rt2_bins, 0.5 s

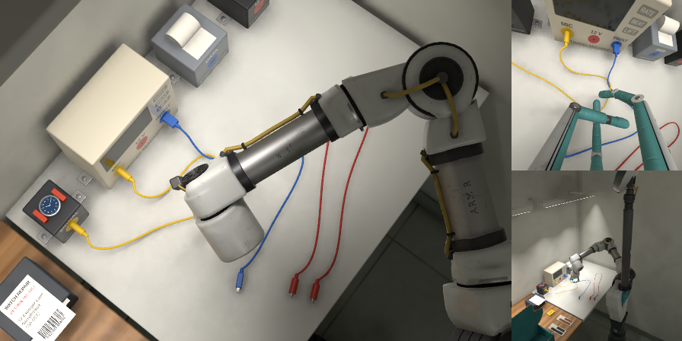R 573 -227 923, 42 -28 -87, -47 -88 5, 38, tips 0 54 154, 10 6 199, -10 6 200. Base. Camera 289 23 2263, 16 -23 -96, -82 -57 0

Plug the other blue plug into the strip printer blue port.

0 105 139 127 165 168 177 200 128 128 128 128 128 128 128 128 128 128 128 128
